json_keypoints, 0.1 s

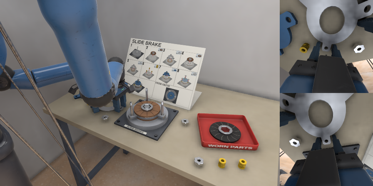R 415 36 14, 0 0 -100, 99 13 0, 40. L 336 138 14, 0 0 -100, -38 -92 0, 41. Base. Camera -140 -574 586, 65 56 -52, 63 -77 -4
{"right": {"points": [415.2, 36.0, 134.4, 385.4, 32.1, 14.4, 445.0, 39.8, 14.4]}, "left": {"points": [336.1, 137.8, 133.8, 324.4, 109.7, 13.8, 347.7, 165.9, 13.8]}, "base": [0.0, 0.0, 0.000]}

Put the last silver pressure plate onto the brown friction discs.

{"right": {"points": [415.2, 36.0, 134.5, 403.5, 34.4, 14.5, 426.9, 37.4, 14.5]}, "left": {"points": [336.1, 137.7, 133.9, 332.1, 128.1, 13.9, 340.1, 147.4, 13.9]}, "base": [0.1, 0.1, 0.000]}
